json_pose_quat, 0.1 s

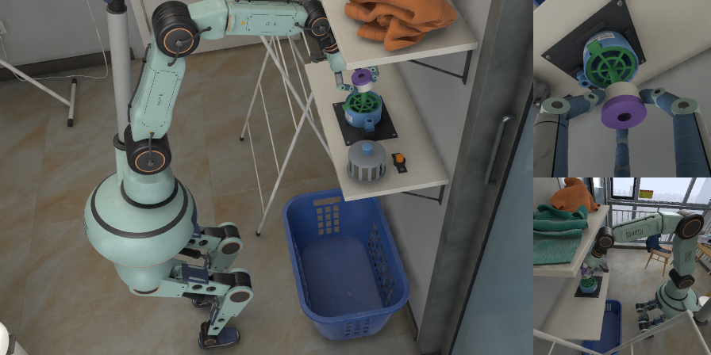R 576 11 144, 49 -3 -87, 79 44 43, 50, tips 0 -33 146, 29 17 146, -28 16 146. Base. Camera 134 -1226 1245, 8 66 -75, 97 -21 -9
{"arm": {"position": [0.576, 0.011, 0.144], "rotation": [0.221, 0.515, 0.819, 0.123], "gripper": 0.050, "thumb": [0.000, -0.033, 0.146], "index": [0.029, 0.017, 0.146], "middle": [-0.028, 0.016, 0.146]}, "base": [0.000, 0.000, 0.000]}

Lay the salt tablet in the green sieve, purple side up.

{"arm": {"position": [0.577, 0.010, 0.140], "rotation": [0.202, 0.517, 0.824, 0.112], "gripper": 0.035, "thumb": [0.000, -0.016, 0.140], "index": [0.007, 0.004, 0.137], "middle": [-0.008, 0.005, 0.138]}}
